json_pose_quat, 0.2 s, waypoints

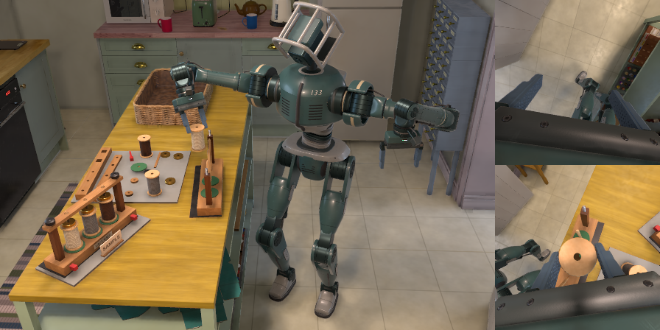R 481 -265 295, 25 43 -87, 86 -51 -1, 57. L 289 442 219, 0 1 -100, 48 -87 -1, 110. Base. Camera 1911 735 1179, -75 -41 -52, -47 88 -3
{"right": {"position": [0.481, -0.265, 0.295], "rotation": [0.129, -0.842, -0.475, -0.221], "gripper": 0.057}, "left": {"position": [0.289, 0.442, 0.219], "rotation": [0.005, -0.968, -0.250, -0.003], "gripper": 0.110}, "base": [0.000, 0.000, 0.000]}

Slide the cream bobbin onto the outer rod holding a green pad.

{"right": {"position": [0.483, -0.261, 0.291], "rotation": [0.132, -0.839, -0.479, -0.223], "gripper": 0.039}, "left": {"position": [0.289, 0.441, 0.219]}}
